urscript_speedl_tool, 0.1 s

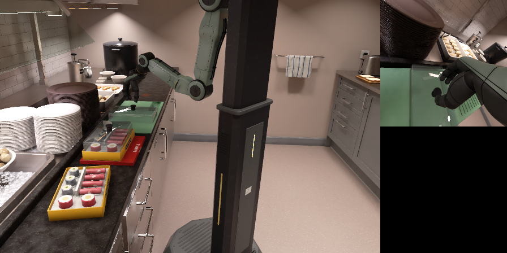R -320 491 1638, 1 100 -1, -74 1 68, 45, tips 19 24 149, 31 88 150, 8 89 150, -13 48 79. Base. Camera 1510, 1 37 93, 100 -2 0

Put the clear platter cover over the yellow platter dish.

speedl(in_tool([-0.004, 0.002, 0.003, 0.00, 0.00, 0.00]), a=5)
rq_move(154)
set_thumb([0.000, 0.000, 0.000])
set_index([0.000, 0.000, 0.000])
set_middle([0.000, 0.000, 0.000])
set_ring([0.000, 0.000, 0.000])
set_base([0.000, 0.000, 0.00])
